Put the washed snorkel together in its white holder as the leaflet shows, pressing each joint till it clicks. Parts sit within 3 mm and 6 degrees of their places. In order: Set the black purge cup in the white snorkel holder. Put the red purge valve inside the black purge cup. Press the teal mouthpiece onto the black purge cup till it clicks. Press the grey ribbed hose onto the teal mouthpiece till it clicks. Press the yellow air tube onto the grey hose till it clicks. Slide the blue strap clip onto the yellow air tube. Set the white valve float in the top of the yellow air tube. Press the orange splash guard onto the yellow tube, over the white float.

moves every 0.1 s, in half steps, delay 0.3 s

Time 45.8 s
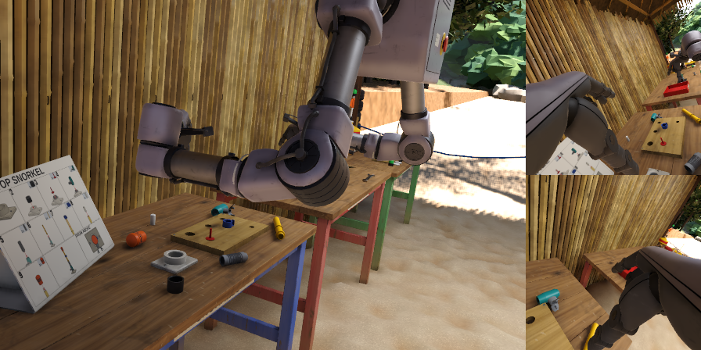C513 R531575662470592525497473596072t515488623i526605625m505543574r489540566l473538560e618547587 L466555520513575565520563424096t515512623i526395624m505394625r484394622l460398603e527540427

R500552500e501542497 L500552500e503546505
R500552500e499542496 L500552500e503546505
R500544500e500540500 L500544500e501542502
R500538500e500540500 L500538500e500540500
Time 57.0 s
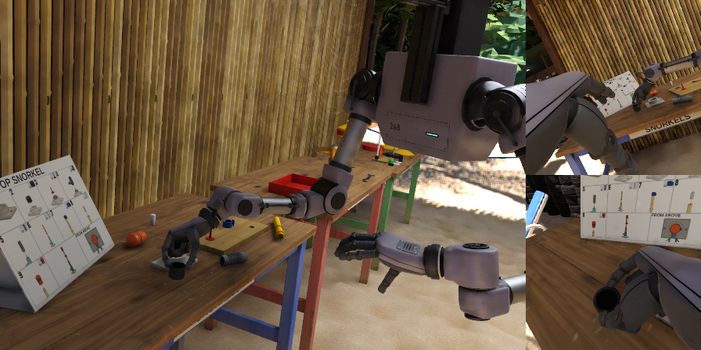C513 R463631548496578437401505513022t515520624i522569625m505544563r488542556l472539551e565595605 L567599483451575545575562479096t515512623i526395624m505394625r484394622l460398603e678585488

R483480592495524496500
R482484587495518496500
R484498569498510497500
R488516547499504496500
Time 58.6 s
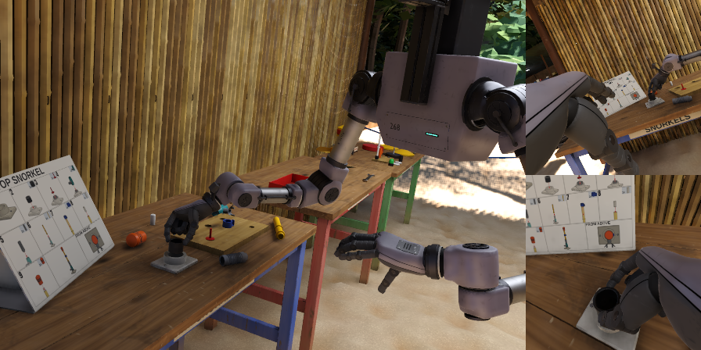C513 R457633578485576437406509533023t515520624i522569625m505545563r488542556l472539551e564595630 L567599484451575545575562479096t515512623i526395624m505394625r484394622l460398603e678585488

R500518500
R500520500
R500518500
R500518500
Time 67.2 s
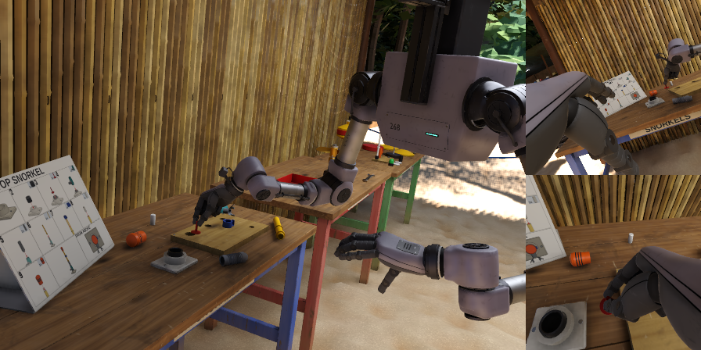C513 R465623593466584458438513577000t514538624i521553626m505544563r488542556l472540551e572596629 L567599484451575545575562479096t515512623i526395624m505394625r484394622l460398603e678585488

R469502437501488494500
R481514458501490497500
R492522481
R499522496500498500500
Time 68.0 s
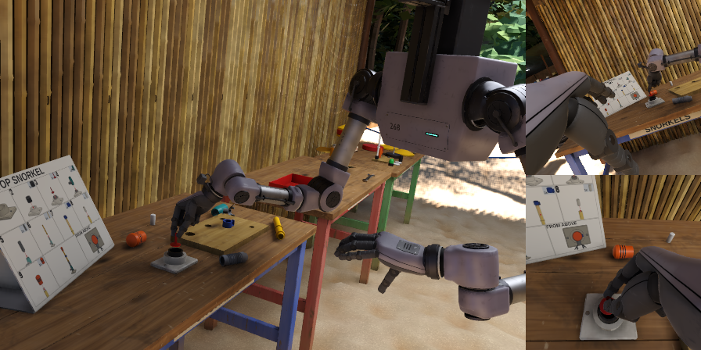C513 R457627576475586456430515569000t514538624i521553626m505544563r488542556l472540551e562595610 L567599484451575545575562479096t515512623i526395624m505394625r484394622l460398603e678585488

R500506500
R503510501503502501500t505512496m500501499l500501499
R503512501
R502514499
R500514500
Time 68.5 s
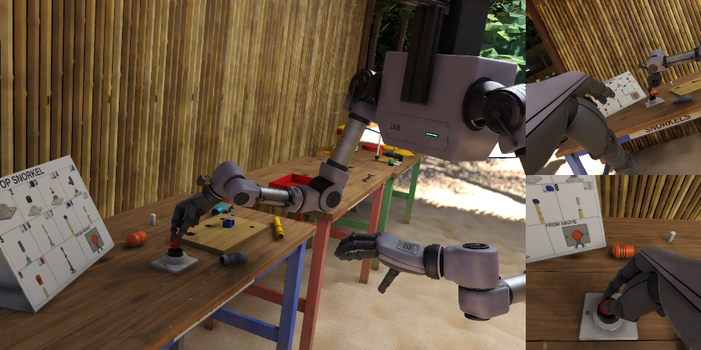C513 R457628576475587457430515570000t514538624i521553626m505545563r488542556l472540551e563595610 L567599484451575545575562479096t515512623i526395624m505394625r484394622l460398603e678585488

R498514501
R500516500
R500518500
R500518500
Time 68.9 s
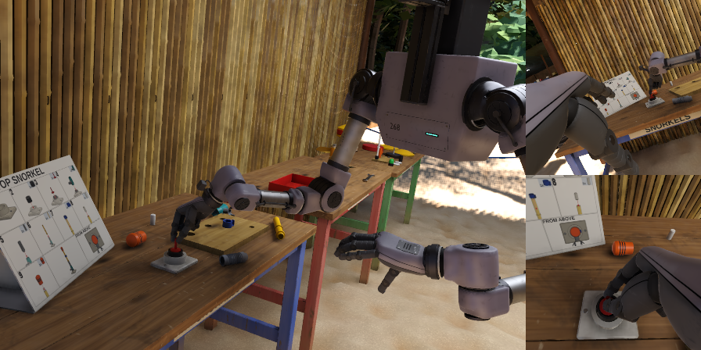C513 R457631576475587457430514570000t515538624i521553626m505545562r488542556l472541550e563595610 L567599484451575545575562479096t515512623i526395624m505394625r484394622l460398603e678585488

R500518500
R500518500
R500516500
R500510500
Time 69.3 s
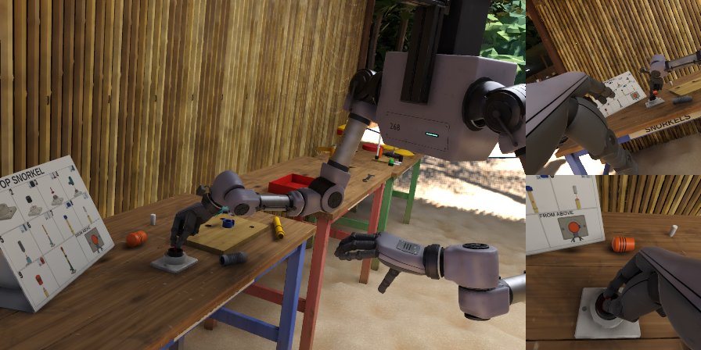C513 R457635576475587457430514570000t515538624i521553626m505545562r488542556l472541550e563595610 L567599484451575545575562479096t515512623i526395624m505394625r484394622l460398603e678585488

hold
hold
Rt502506498i500494497
R500500500t500500501i500499500
Rt500499500i500501500
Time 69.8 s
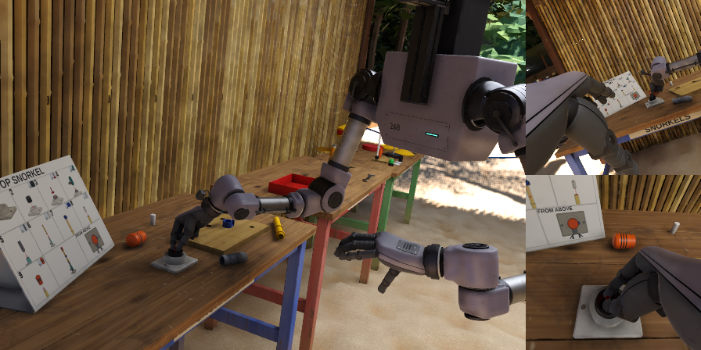C513 R457637576475587457430514570000t515537625i521554626m505545562r488542556l472541550e563595610 L567599484451575545575562479096t515512623i526395624m505394625r484394622l460398603e678585488

hold
R500498500t500500499i500501499
R500494500t500499500i500501500
R500490500t501495500i501505500m500500501
R500486500i501506500m500499505r500498505l500499504
R500484500t500497500i500504500m500499506r500497506l501498506
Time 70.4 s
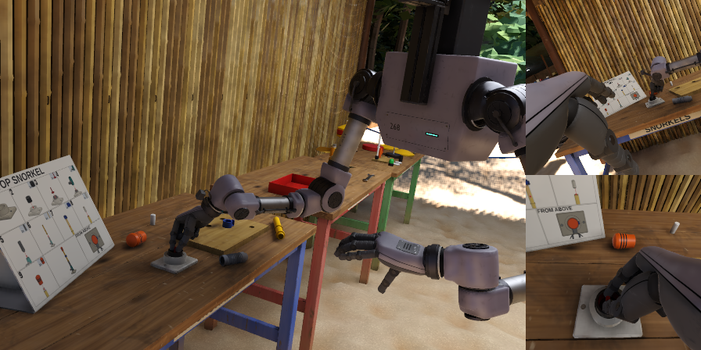C513 R457636576475587457430514570000t514536624i521555626m505545562r488542556l472541550e563595610 L567599484451575545575562479096t515512623i526395624m505394625r484394622l460398603e678585488

R500482500t500501500m500500506r500498506l501498506
R500474500m500500506r500500505l500498505
R499468503m500499505
R503482515503498498500m500499504r500500502
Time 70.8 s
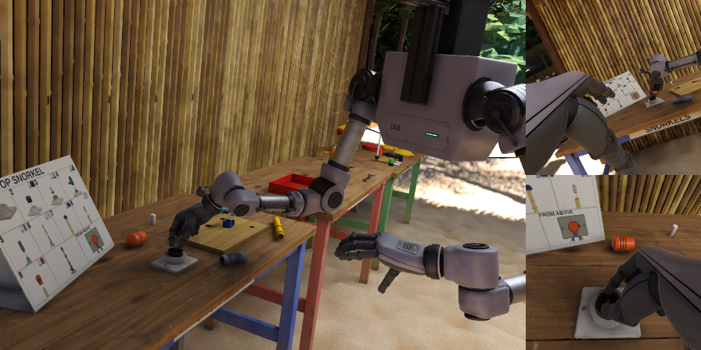C513 R457633576475587457430514570006t515531625i522561626m505544568r489540562l473538556e563595610 L567599484451575545575562479096t515512623i526395624m505394625r484394622l460398603e678585488

R506500527507498495500r500500501l500500501
R506508527507498495500r500500501
R504508519506498498500
R502504511
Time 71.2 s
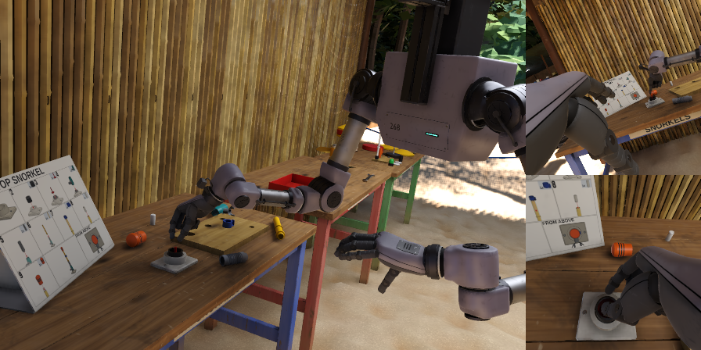C513 R458629580476588459430514570004t515533625i522561626m505543574r489540565l473537559e563595612 L567599484451575545575563479096t515512623i526395624m505394625r484394622l460398603e678585488

R501502502502500499500
R500500500
hold
hold
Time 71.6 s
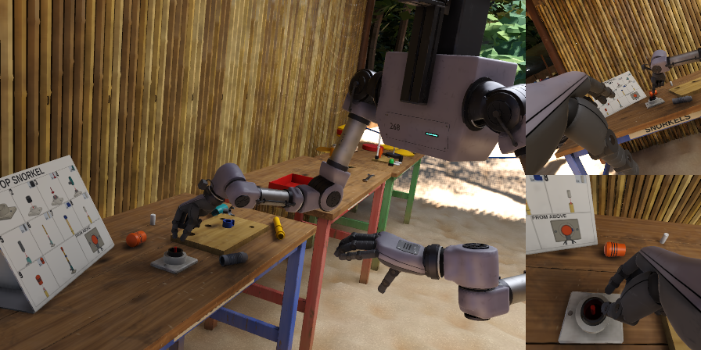C513 R459630582478589461429513570004t515533625i522561626m505543574r489540566l473537559e563595614 L567599484451575545575562479096t515512623i526395624m505394625r484394622l460398603e678585488

Rt499495501i501506501m500500504
Rt499482503i502521503m500505523
Rt500467501i503534501m500524542
Rt501463497i503535497m500555542
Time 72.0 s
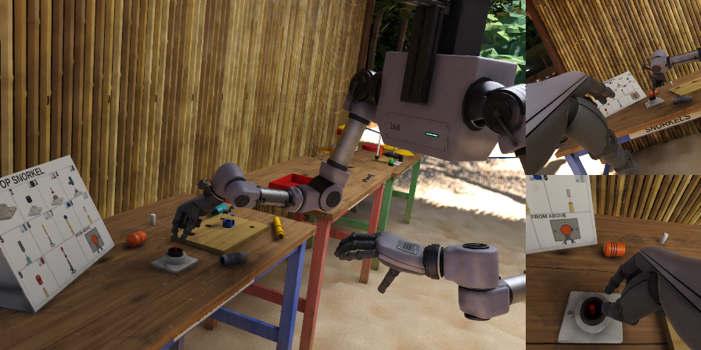C513 R459630582478590461429513570009t515530625i522565627m505543578r489540566l473537559e563595614 L567599484451575545575562479096t515512623i526395624m505394625r484394622l460398603e678585488

Rt501473496i502523496m500554525
Rt500486497m500534506
Rm500514500
hold
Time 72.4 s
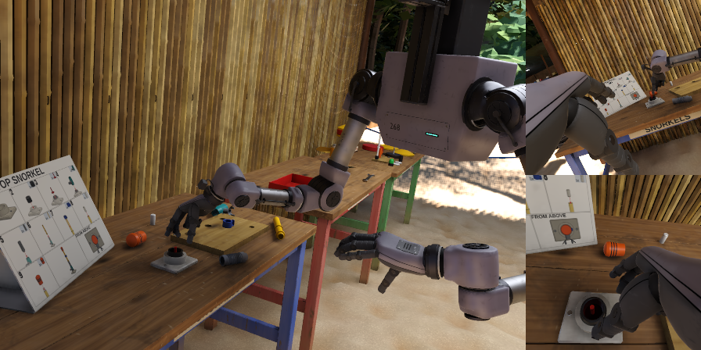C513 R459630582478590461429513570095t515490624i526604625m505598626r489540566l473537559e563595614 L567599484451575545575562479096t515512623i526395624m505394625r484394622l460398603e678585488

Rm500503500
R499500506502500499500t500507502i500498501m500497500
R501498523506496498500t500510502i499494501m500493500
R503496544514494495500t500512501i499491500m500490500
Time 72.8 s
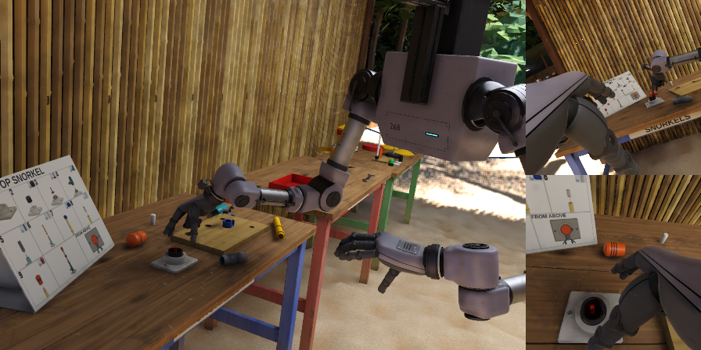C513 R459630582478590461429513570096t515488623i526604625m505606626r489540566l473537559e563595614 L567599484451575545575562479096t515512623i526395624m505394625r484394622l460398603e678585488

R505496564519492492500t500511500i499491500m500490500
R507496578524488489500t500509499i499491499m500490499
R509494588528486488500t500509500i499491500m500490500
R510492593530486487500t500505500i500496500m500495500
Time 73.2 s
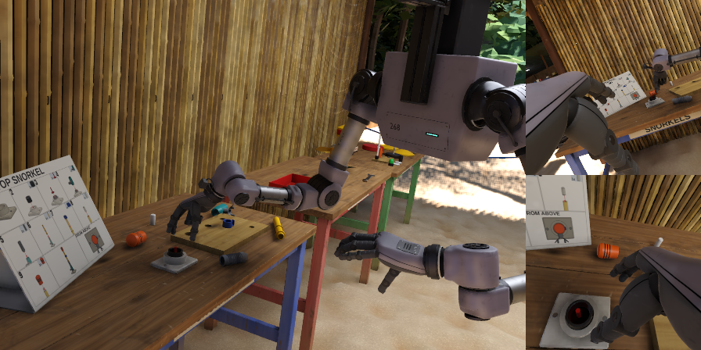C513 R460630592483593469427509568078t515501625i525594626m505595626r489540566l473537559e562595620 L567599483451575545575562479096t515512623i526395624m505394625r484394622l460398603e678585488

R513492593529488485500t500504500i500496500m500495500
R512494596529488485500i500499500m500499500
R511494594529488485500t500499500i500501500
R511496594529488485500t500501500i500498500m500498500
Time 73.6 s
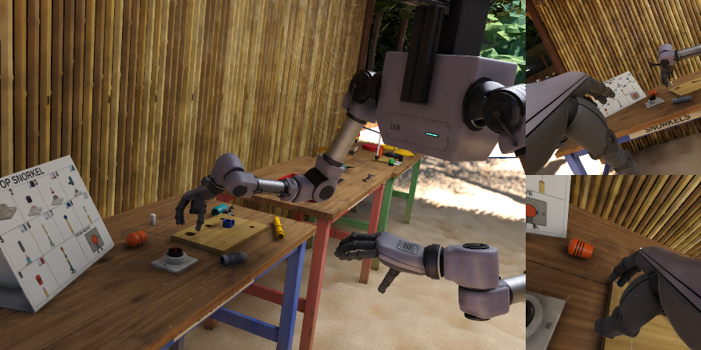C513 R463628615496600491420502560060t515510624i524585626m505585625r489540566l473537559e560592635 L567599484451575545575563479096t515512623i526395624m505394625r484394622l460398603e678585488

R509496595530488484500t500503500
R509498595529488482500t499500500i500500499m500499500
R508500596529490482500t500499500i500499500m500499500
R506500593526490482500t500499500
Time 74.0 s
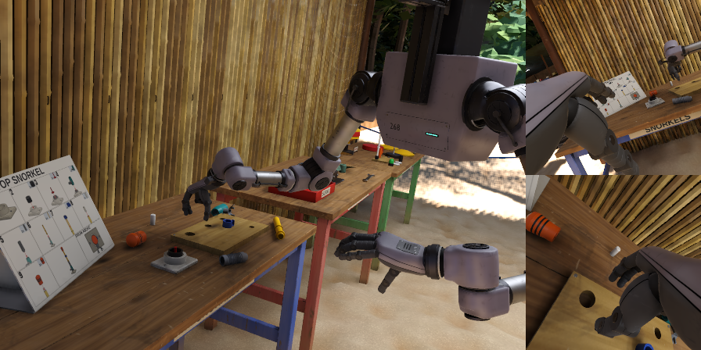C513 R465627634506599510416500554058t515511624i524584626m505584625r489540566l473537559e558586650 L567599484451575545575563479096t515512623i526395624m505394625r484394622l460398603e678585488

R504500594524490479500
R504502594523490477500
R505502596522490475500
R507504595521490474500
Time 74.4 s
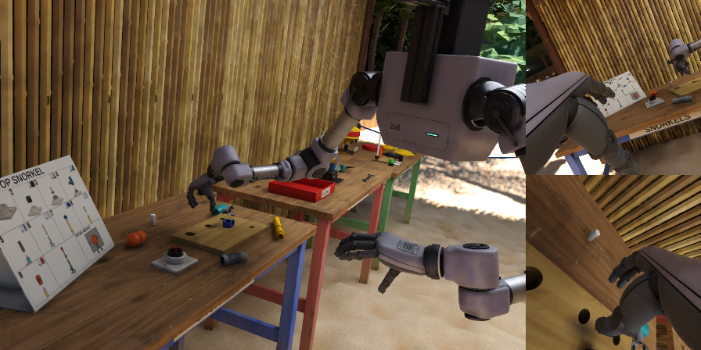C513 R467627658520592533411503546057t515511624i524583625m505583625r489540566l473537559e556579662 L567599484451575545575563479096t515512623i526395624m505394625r484394622l460398603e678585488

R506504590518492473500
R507506585515492475500
R509512569511494480500
R512518550507498488500
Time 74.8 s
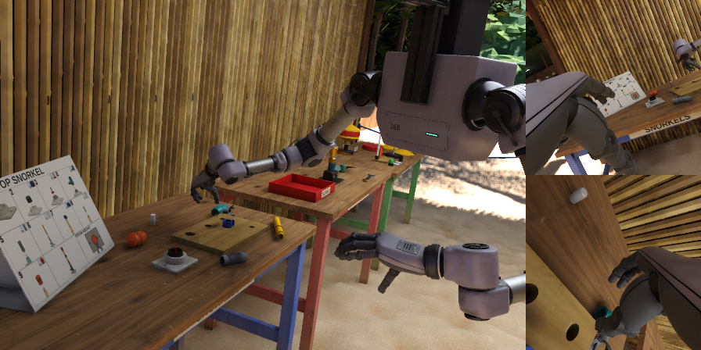C513 R469628677534582546410514541057t515511624i524583625m505583625r489540566l473537559e553572669 L567599484451575545575563479096t515512623i526395624m505394625r484394622l460398603e678585488

R513522525502498496500
R510522510
R505514504
hold
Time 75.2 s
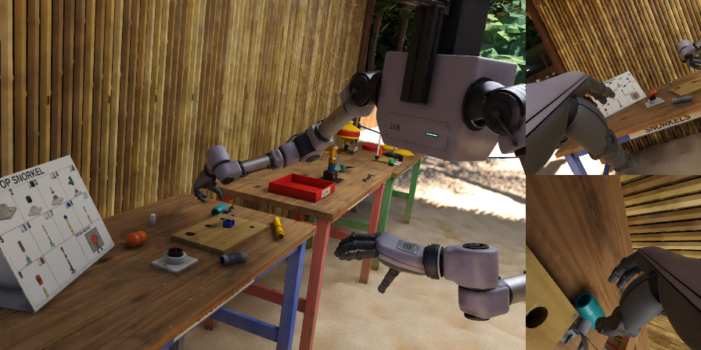C513 R472631689540576552410521539057t515511624i524583625m505583625r489540566l473537559e552570671 L567599484451575545575562479096t515512623i526395624m505394625r484394622l460398603e678585488

hold
R499498498
R502504499
R507520503
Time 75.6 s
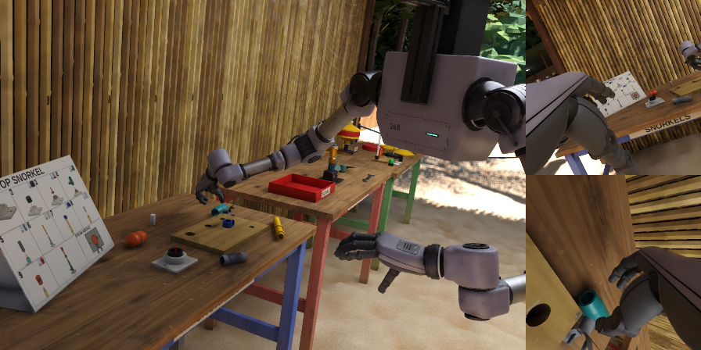C513 R472632689540576552410520539057t515511624i524583625m505583625r489540566l473537559e553570671 L567599484451575545575562479096t515512623i526395624m505394625r484394622l460398603e678585488

R512532507
R513536508
R513532508
R510526508
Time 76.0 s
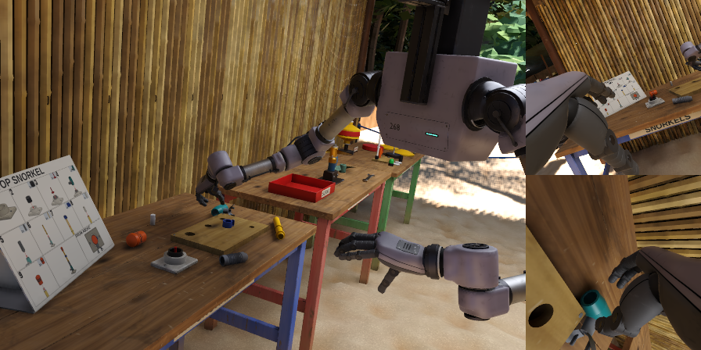C513 R474637690540576551410520539057t515511624i524583625m505583625r489540566l473537559e554572670 L567599484451575545575562479096t515512623i526395624m505394625r484394622l460398603e678585488

R507520507
R506514505
R502506503
hold
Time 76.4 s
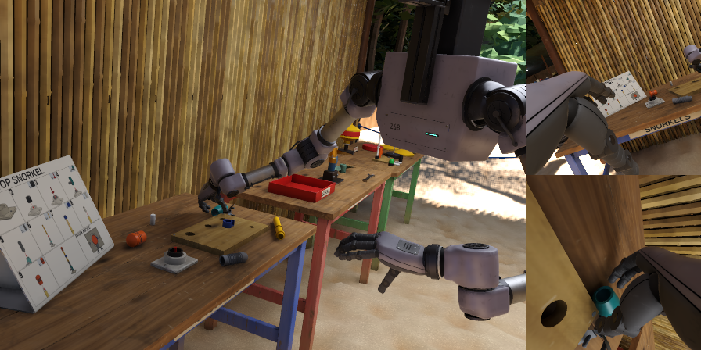C513 R476643692540576551410520539057t515511624i524583625m505583625r489540566l473537559e556574668 L567599484451575545575562479096t515512623i526395624m505394625r484394622l460398603e678585488

R500500500
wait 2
Rt500502500i500498500m500498500
Rt500505500i500495500m500495500
Rm500495500
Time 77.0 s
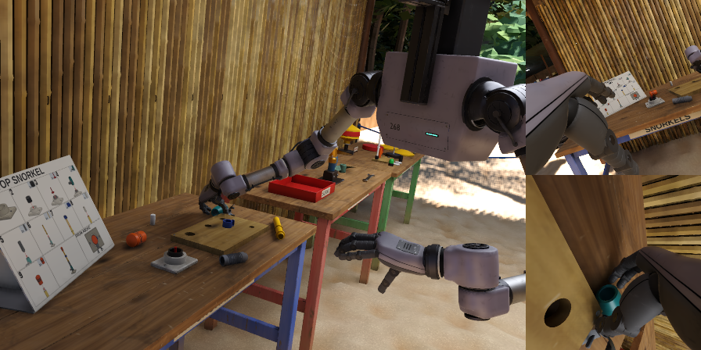C513 R476643692540576552410520539057t515511624i524582625m505582625r489540566l473537559e556574668 L567599484451575545575562479096t515512623i526395624m505394625r484394622l460398603e678585488

Rt500504500i500495500m500495500
Rt500504500i500495500m500495500
Rt500504500i500495500m500495500
Rt500504500i499495500m500495500
Rt500504500i499495500m500495500
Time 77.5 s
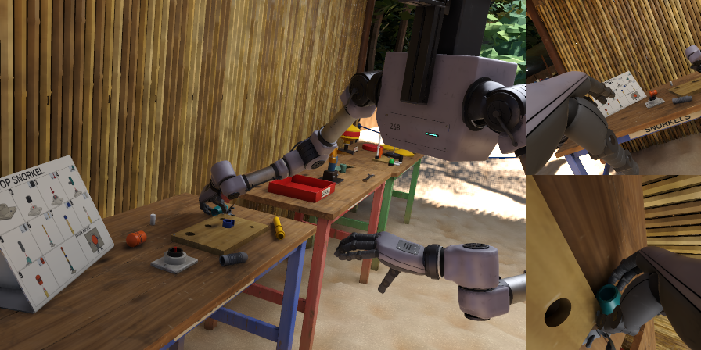C513 R476643692540576551410520539046t515516624i523577626m505577625r489540566l473537559e556574668 L567599484451575545575562479096t515512623i526395624m505394625r484394622l460398603e678585488

Rt500505500i499494500m500499500
Rt500505500i499494500
Rt500502499i500498499m500498499
Rt501509498i500495498m500494498r500500498l500500499
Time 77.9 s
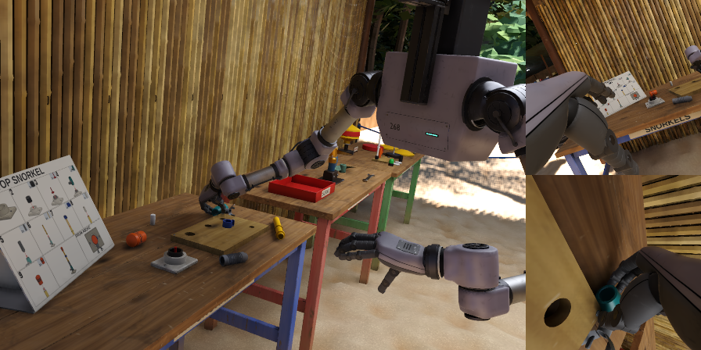C513 R476643692540576552410520539036t515521625i523570626m505572626r489540566l473537559e556574668 L567599484451575545575563479096t515512623i526395624m505394625r484394622l460398603e678585488

Rt502515497i499492498m500491498r500500497l500500497
Rm500493498r500500497
Rm500493498r500500497l500500497
Ri499492498r500500497
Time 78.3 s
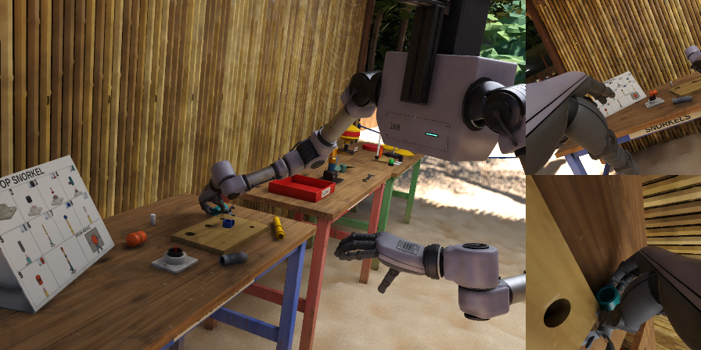C513 R476643692540576552410520539033t515522624i522569625m505571625r489540564l473537558e556574668 L567599484451575545575562479096t515512623i526395624m505394625r484394622l460398603e678585488

Rt501515497m500492498r500500497l500500498
Rr500500497l500500498
Ri499491498r500501497l500501498
R500496500t502516496l500501498
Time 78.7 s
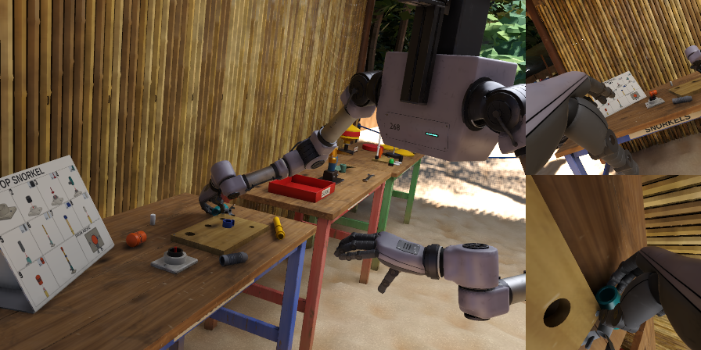C513 R476643692540576552410520539032t515522624i522569625m505570625r489540560l473537555e556574668 L567599484451575545575562479096t515512623i526395624m505394625r484394622l460398603e678585488

R500486500r500501498l500501498
R498472497t502517496m500491497r500501499
R493460486499500506500r500501499l500501499
R484454470497502514500t502518496i499490498r500501499
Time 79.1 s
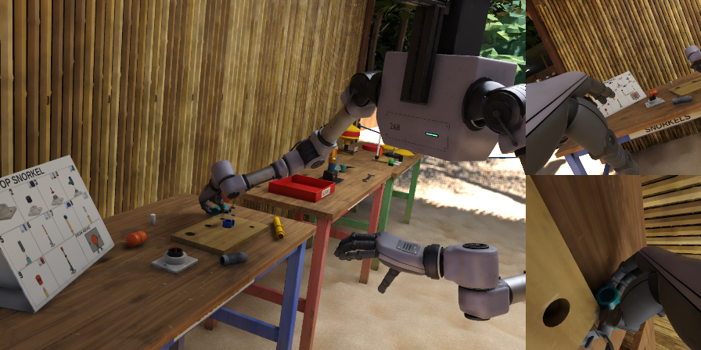C513 R476642692540576551410520539032t515522624i522569625m505570625r488541557l473538552e556574669 L567599484451575545575562479096t515512623i526395624m505394625r484394622l460398603e678585488

R476452446496502522500r500501499l500501499
R469454427490500528500i499490497l500501499
R470458421487500531500t502520495m500491497
R474460419484500530500
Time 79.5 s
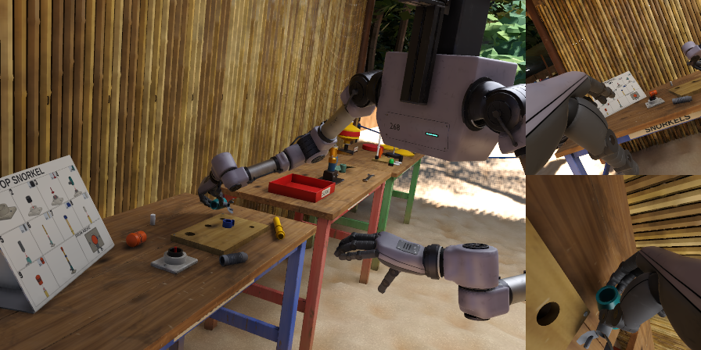C513 R473632685532581550409512540032t515522624i522569626m505570625r488543556l472539551e556570673 L567599484451575545575562479096t515512623i526395624m505394625r484394622l460398603e678585488

R478464415481500530500
R482470418479500526500
R485476418475498524500
R486480415474496525500
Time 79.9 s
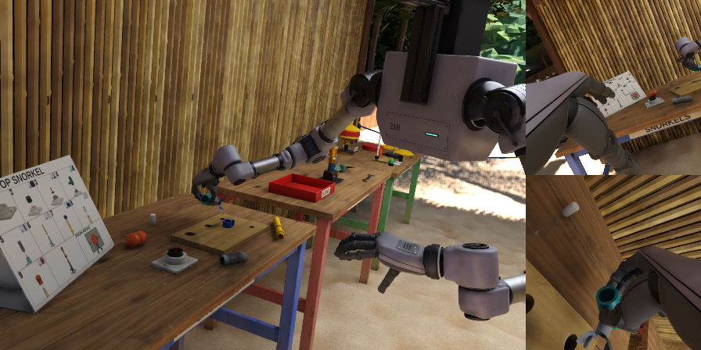C513 R465623665510592538408493539032t515522624i522569625m505570625r488543556l472540550e558571672 L567599484451575545575562479096t515512623i526395624m505394625r484394622l460398603e678585488

R490484415473496521500
R493486415472496519500
R493486420471494518500
R496486420468494517500
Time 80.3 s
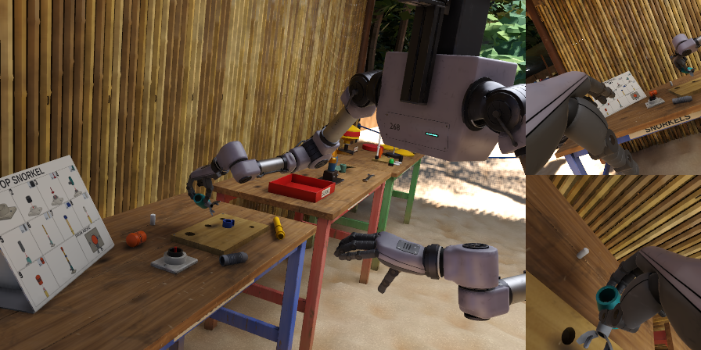C513 R462620648494597522409486539032t515522624i522569625m505570625r488543556l472540550e560576668 L567599484451575545575562479096t515512623i526395624m505394625r484394622l460398603e678585488

R497488422469494514500
R496488420467494513500
R497486422467494513500
R497488425467494513500
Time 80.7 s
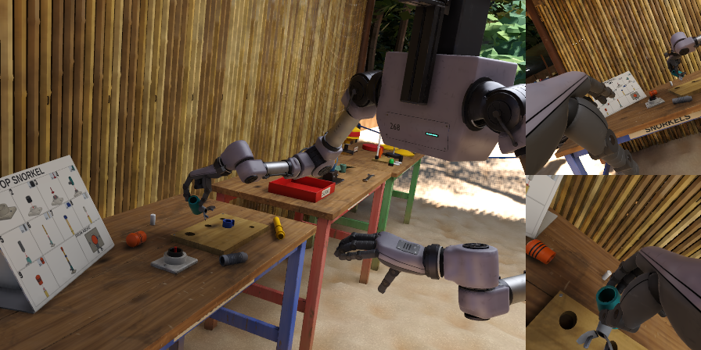C513 R461617629481598499409483539032t515522624i522569625m505570625r488543556l472540550e563581663 L567599484451575545575562479096t515512623i526395624m505394625r484394622l460398603e678585488

R497490425466496511500
R496490423465496509500
R495490426465494509500
R495492426466494507500
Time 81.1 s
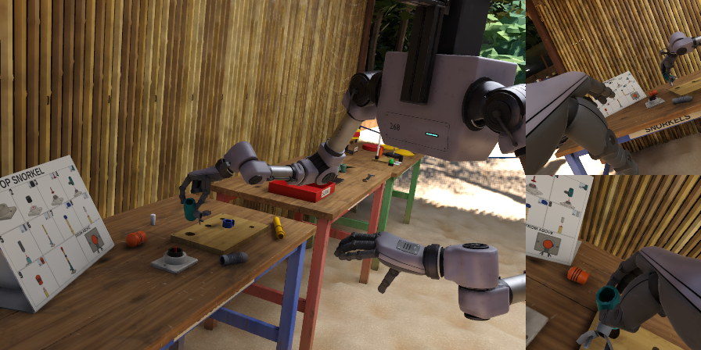C513 R460614609472592471409485540032t515522624i522569625m505570625r488543556l472540550e565586655 L567599484451575545575562479096t515512623i526395624m505394625r484394622l460398603e678585488

R495496426465496505500
R494498427465496505500
R493500430467496505500
R492502435471496503500
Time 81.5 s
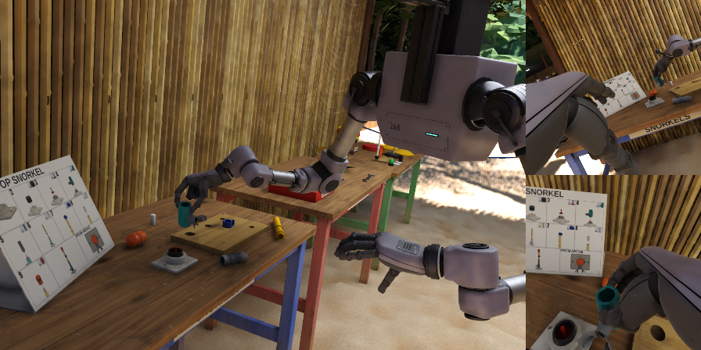C513 R459612593470581450409491540032t515522624i522569625m505570625r488543556l472540550e567591646 L567599484451575545575562479096t515512623i526395624m505394625r484394622l460398603e678585488

R495510450477496501500
R496520466484498501500
R499526484491500501500
R501524497
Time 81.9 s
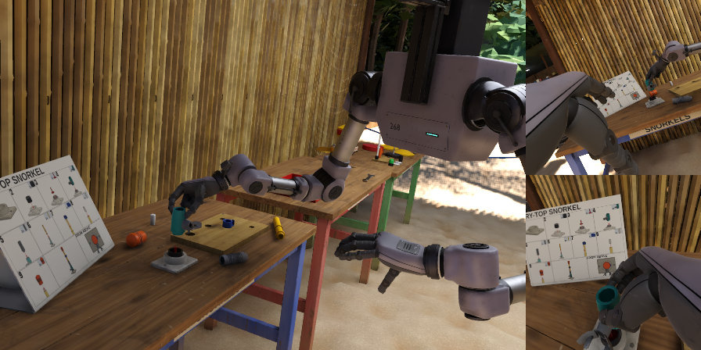C513 R457613578470567432408497538032t515522624i522569625m505570625r488543556l472540550e568594636 L567599483451575545575562479096t515512623i526395624m505394625r484394622l460398603e678585488

hold
hold
R500500500
hold
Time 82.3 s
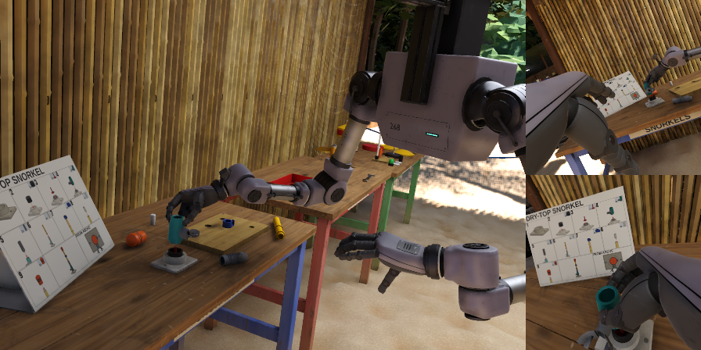C513 R457616577469565430408498538032t515522624i522569625m505570625r488543556l472540550e569595633 L567599484451575545575562479096t515512623i526395624m505394625r484394622l460398603e678585488

R500502500502498499500
R500508500503498498500
R498512501505498497500
R500512500
R500512500
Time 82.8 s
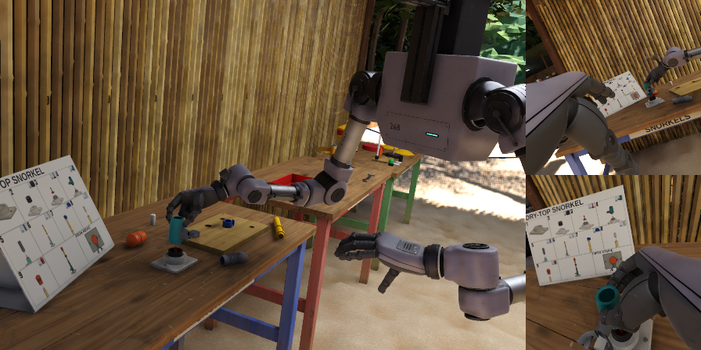C513 R457617577470566431407498538032t515522624i522569625m505570625r488543556l472540550e569595633 L567599484451575545575562479096t515512623i526395624m505394625r484394622l460398603e678585488

R500514500
R500516500
R500514500
R500512500
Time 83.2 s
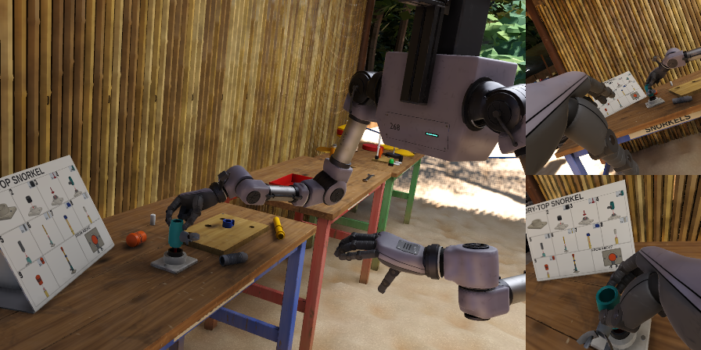C513 R457620577472567432407498537032t515522624i522569625m505570625r488543556l472540550e569595632 L567599484451575545575562479096t515512623i526395624m505394625r484394622l460398603e678585488

R500512500
R500512500
hold
hold
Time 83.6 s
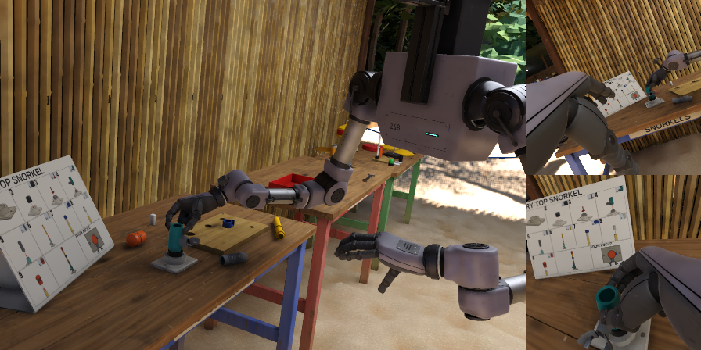C513 R457623577472567432407498537032t515522624i522569625m505570625r488543556l472540550e569595632 L567599484451575545575562479096t515512623i526395624m505394625r484394622l460398603e678585488

R501508502
R504516502501500497500t504534488i499483495m500484494r500500501l500500501
R507522503t507551473i498473490m500475488
R511530502501500494500t507555468i498470488m500472486
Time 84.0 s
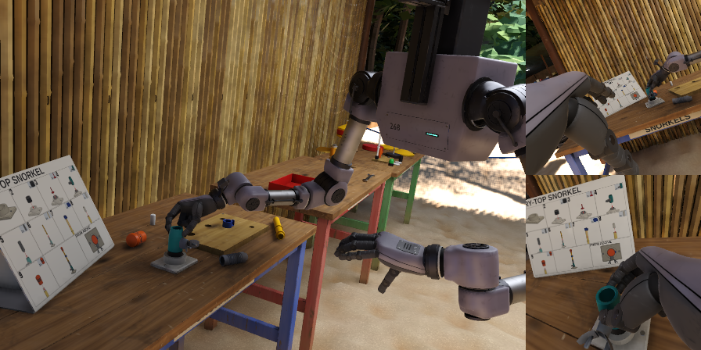C513 R457625577471567432407498537032t515522624i522569625m505570625r488543556l472540550e570595632 L567599484451575545575562479096t515512623i526395624m505394625r484394622l460398603e678585488

R515536504503500493500t507555467i497468487m500471486
R518544505504502492500
R519552504503502491500r500500499
R522558504504502488500
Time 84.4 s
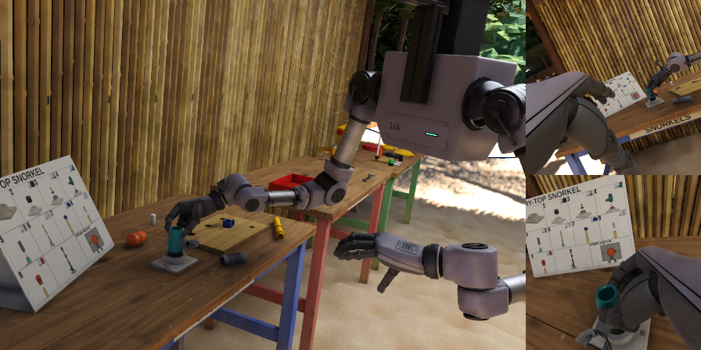C513 R457625577472567431407499536030t516524624i522569625m505570625r488543556l472540551e570595632 L566599484451574545575563479096t515512623i526395624m505394625r484394622l460398603e678585488

hold
hold
R522556504
hold
